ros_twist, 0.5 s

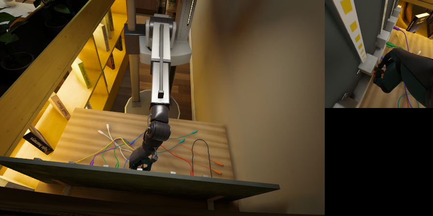R 824 -154 158, 46 21 -86, -16 -94 -31, 0, tips 16 36 105, 19 58 104, 7 32 70, -8 29 64, -18 31 57. Base. Camera 1011 -160 899, -57 15 -81, 12 99 9

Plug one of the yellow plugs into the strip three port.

twist: {linear: {x: 0.000, y: 0.000, z: 0.000}, angular: {x: 0.00, y: 0.00, z: 0.00}}
gripper: {position: 0.012}
thumb: {thumb_x: 0.001, thumb_y: -0.023, thumb_z: 0.002}
index: {index_x: -0.004, index_y: 0.023, index_z: 0.004}
middle: {middle_x: 0.000, middle_y: 0.003, middle_z: 0.015}
ring: {ring_x: 0.001, ring_y: 0.000, ring_z: 0.013}
little: {little_x: 0.002, little_y: 0.002, little_z: 0.015}
cmd_vel: {linear: {x: 0.000, y: 0.000}, angular: {z: 0.000}}
